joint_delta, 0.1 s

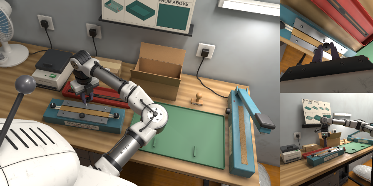R joints 35 100 -78 104 104 -100 -160, 690 153 117, -1 0 -100, 78 -62 -1, 25. Torso joints 505. Base. Camera 58 -219 945, 66 14 -74, 26 -97 5

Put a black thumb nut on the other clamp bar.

R489490490504488510495491 B500500500
